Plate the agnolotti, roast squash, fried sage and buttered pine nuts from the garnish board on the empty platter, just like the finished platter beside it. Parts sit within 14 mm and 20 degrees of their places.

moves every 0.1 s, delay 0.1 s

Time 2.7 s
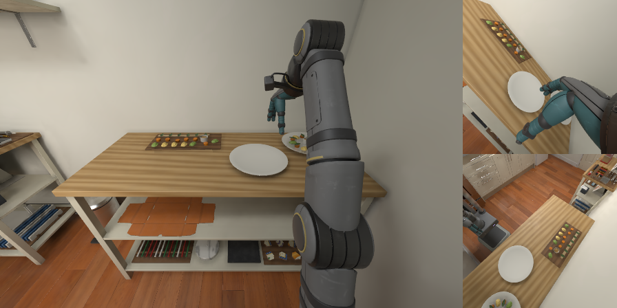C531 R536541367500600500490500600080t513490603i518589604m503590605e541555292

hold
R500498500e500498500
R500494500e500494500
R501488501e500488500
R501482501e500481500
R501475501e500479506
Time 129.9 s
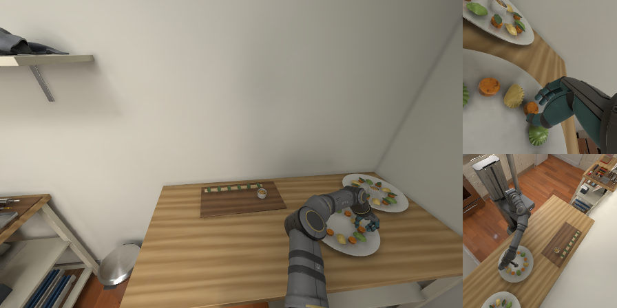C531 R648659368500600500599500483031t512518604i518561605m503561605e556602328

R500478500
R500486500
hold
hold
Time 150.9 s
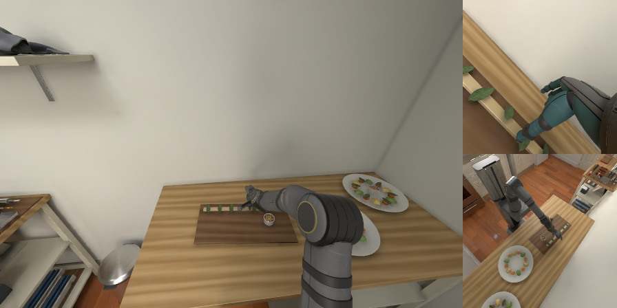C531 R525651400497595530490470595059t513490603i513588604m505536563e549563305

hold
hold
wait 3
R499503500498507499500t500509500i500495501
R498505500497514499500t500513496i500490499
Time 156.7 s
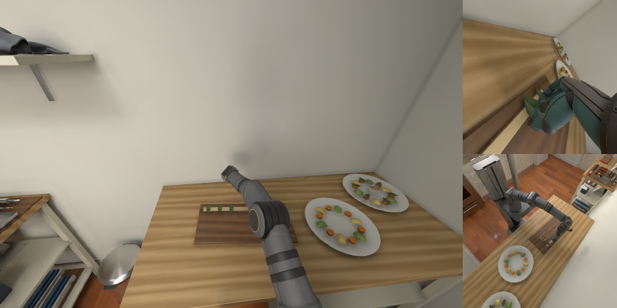C531 R533655398505599489598497521007t514524590i515552591m505537558e530588324

R585499497506504501500
R586499496506503501500
R586499496506503501500
R586499496506503501500
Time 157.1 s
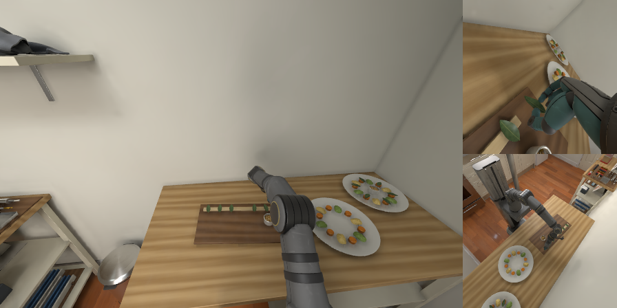C531 R562655398503600495599498517007t514524590i515552591m505537558e542579320

R585499496506503501500
R585500497507503501500
R585500497507503500500
R585501497506504500500e532514499
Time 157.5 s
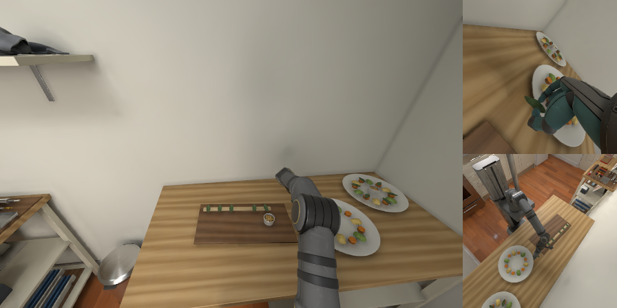C531 R590655397502600502599498513007t514524590i515552591m505537558e554578318

R583504497506503500500e532519500
R573509497
R559515497503501500500
R537518498
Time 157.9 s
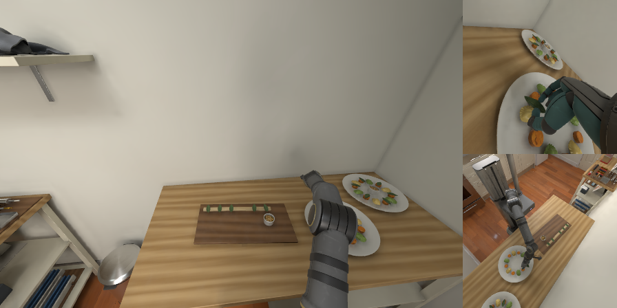C531 R618656396501600508600498510007t514524590i515552591m505537558e565584318

R519518499
R506514500
R501510501
hold
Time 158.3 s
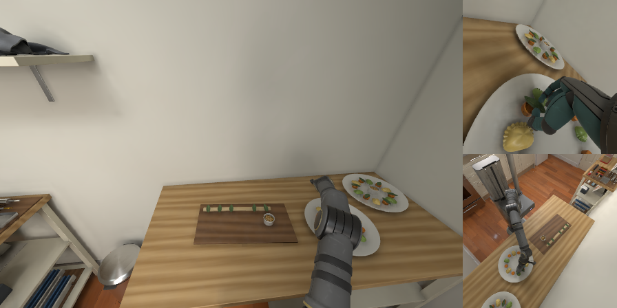C531 R627662396501600510600498509007t514524590i515552591m505537558e570590319

hold
hold
hold
R500500500
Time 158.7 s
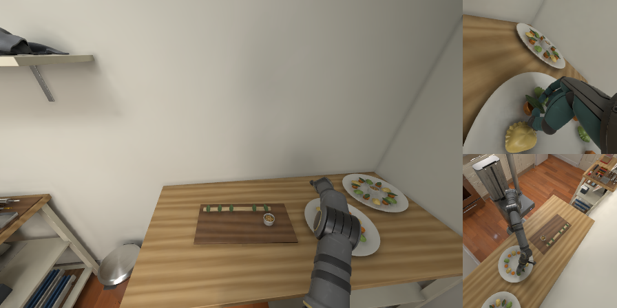C531 R627663396502600510600498509007t514524590i515552591m505537558e570591319

hold
hold
R499500500
hold
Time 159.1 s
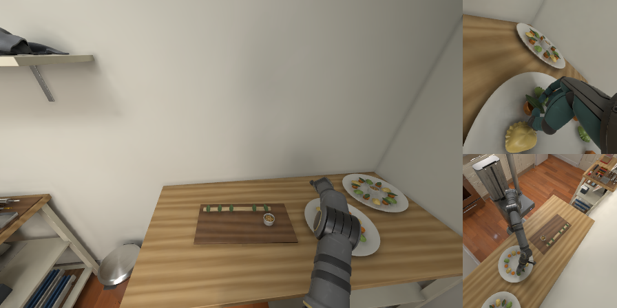C531 R627663396502600510600498509007t514524590i515552591m505537558e570591319

hold
hold
hold
hold
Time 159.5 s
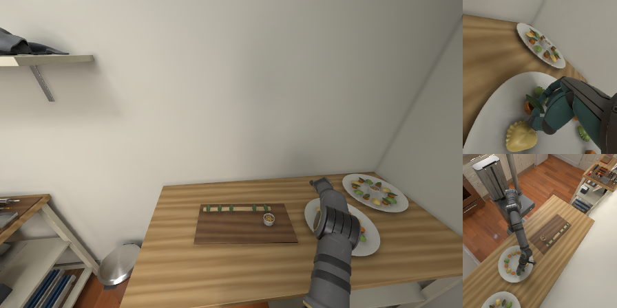C531 R627663396502600510600498509007t514524590i515552591m505537558e570591319

R500499500i500499500
Rt500499500i500501500
R500497500t500498500i500502500
R498487500t500497500i500502500
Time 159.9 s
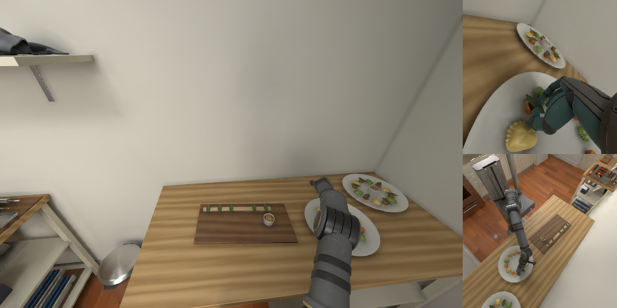C531 R627663396502600510600498509008t514524590i515552592m505537558e570591319

R493477500500499500500t499496500i499505500
R474475500500494499500t499495500i499507500m500500502
R454479500500486499500m500500503
R440486500500476498500t500498500m500500503
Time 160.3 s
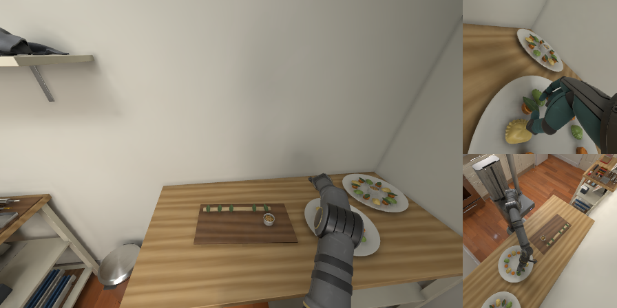C531 R623657396502599510599497513016t513519590i514558592m505537559e568587318

R437491500500467498500m500500502
R439495500500462497500e479464478
R441496500500459496500m500500501
R442496499501458495500
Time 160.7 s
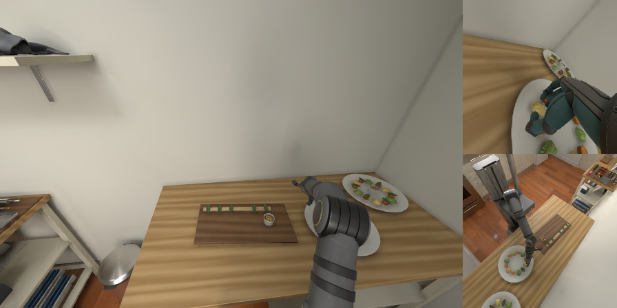C531 R602654396501599511588494548018t514518590i514560592m505536562e561573311

R443495499502458495500
R443495499504458496500
R443495499505458496500
R442496499505458497500e470489494
